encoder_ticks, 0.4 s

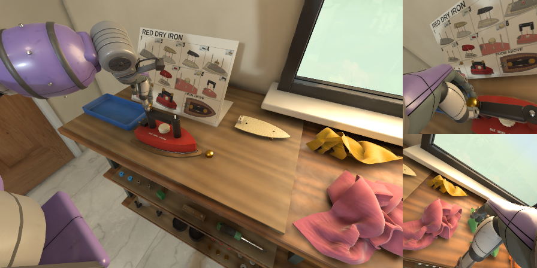R joints 99 60 -45 135 63 -99 61, 462 -202 218, 0 0 -100, 100 0 0, 96, tips 15 -12 123, 21 106 124, 4 106 125, -13 107 122. L joints 141 99 -105 122 54 -83 74, 419 486 150, 0 0 -100, -65 -76 0, 17, tips 16 -30 124, 24 -62 125, 6 -61 125, -10 -42 56. Torso joints 334. Base. Head 41 43. Camera 174 54 459, 55 48 -68, 65 -76 0
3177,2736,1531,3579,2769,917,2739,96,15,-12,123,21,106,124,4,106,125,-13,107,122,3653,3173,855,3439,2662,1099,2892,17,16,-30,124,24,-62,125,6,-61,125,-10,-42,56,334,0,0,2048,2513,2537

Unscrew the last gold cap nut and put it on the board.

3177,2737,1531,3579,2769,917,2739,96,15,-12,123,21,106,124,4,106,125,-13,107,122,3586,2966,882,3300,2758,768,3475,2,15,-45,119,23,-52,122,5,-53,122,-11,-43,55,334,0,0,2048,2512,2538
